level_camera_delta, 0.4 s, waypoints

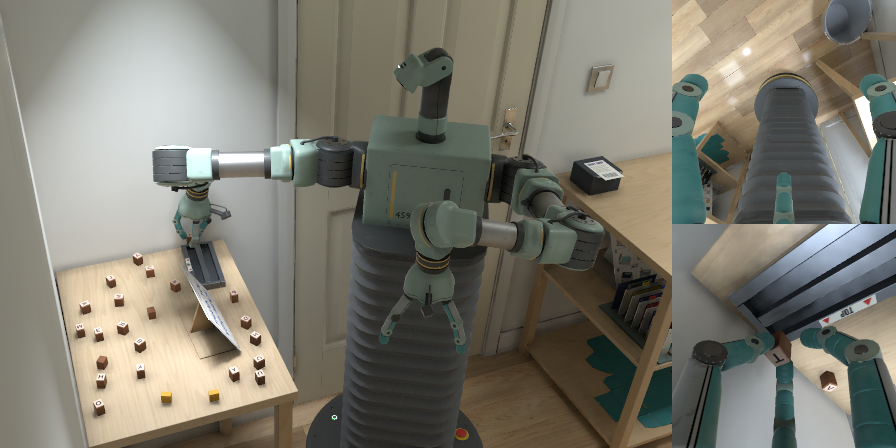R -359 1295 1831, -17 98 7, -70 -7 -71, 27, tips 0 -19 146, 23 13 147, -16 10 147. L 204 1003 1143, 0 100 0, -93 0 -37, 142, tips 0 82 147, 71 -41 147, -71 -41 147. Base. Camera 1361, 2 56 83, 100 -4 0

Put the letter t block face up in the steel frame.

R500515501500496505485t500505498i501500500m504493497 L500500500 B500500500
